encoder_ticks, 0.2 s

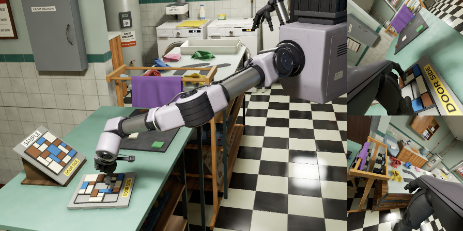R joints 65 23 87 23 -115 -1, 611 -426 402, 0 0 -100, 100 0 0, 96, tips 15 -12 123, 26 105 124, 5 106 125, -16 106 122, -40 102 103. L joints -18 81 69 125 -41 -77, 394 708 53, 15 16 -97, -87 50 -5, 24, tips 15 -19 109, 23 -72 110, 5 -44 71, -11 -40 63, -27 -37 57. Torso joints 789. Base. Camera -703 1204 783, 74 -55 -39, -62 -78 -7
2791,2314,3035,2306,737,2032,96,15,-12,123,26,105,124,5,106,125,-16,106,122,-40,102,103,1848,2969,2837,3467,1582,1168,24,15,-19,109,23,-72,110,5,-44,71,-11,-40,63,-27,-37,57,789,0,0,2048

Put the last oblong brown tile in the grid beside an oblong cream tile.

2791,2314,3035,2307,737,2032,96,15,-12,123,26,105,124,5,106,125,-16,106,122,-40,102,103,1934,2915,2844,3338,1553,1255,24,15,-20,109,23,-73,110,5,-43,74,-12,-40,65,-27,-38,58,789,0,0,2048
